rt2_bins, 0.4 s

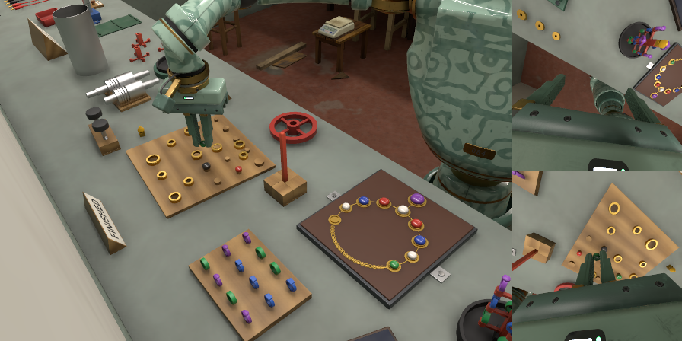R 498 -436 970, 0 0 -100, 42 -91 0, 13. L 457 242 1087, 0 0 -100, 0 -100 0, 110. Base. Camera 944 49 1450, -58 -47 -66, -57 82 -8

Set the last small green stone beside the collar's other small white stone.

0 132 203 131 128 128 120 236 128 128 128 128 128 128 0 128 128 128
